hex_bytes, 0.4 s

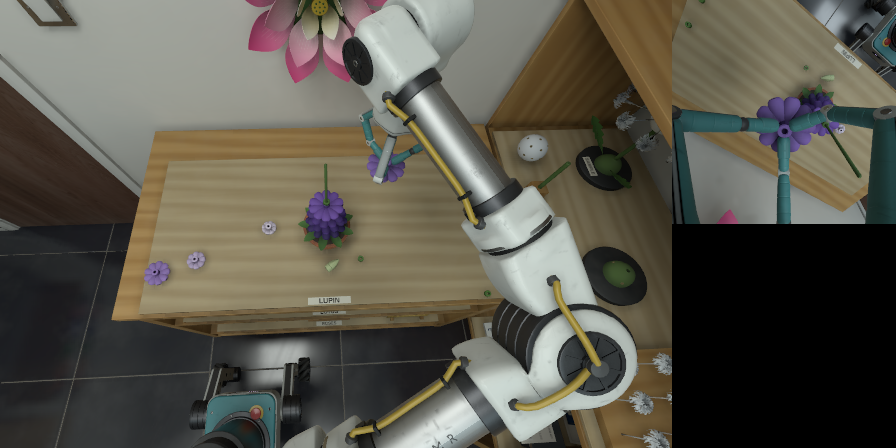R 106 515 344, 0 100 0, -99 0 -14, 13, tips 0 -13 167, 12 7 167, -11 6 167. Base. Camera 1587, 2 91 40, 100 -2 0

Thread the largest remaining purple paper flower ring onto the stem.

7B7BDC68D800800800FFF800800800800800800800800800800800800
